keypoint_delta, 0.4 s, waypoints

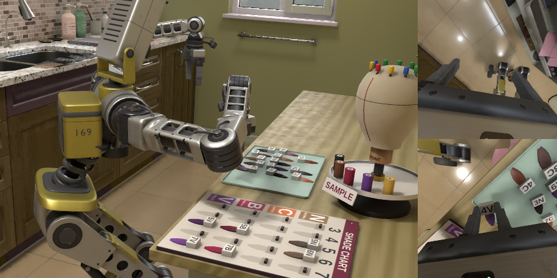R 98 497 1377, 0 100 1, 76 -1 65, 29. L -40 388 1954, 0 100 0, 35 0 -94, 110. Base. Camera 568, 2 31 95, 100 -5 0

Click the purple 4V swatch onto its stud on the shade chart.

R486498429516499532482500467 L500500500 B500500500
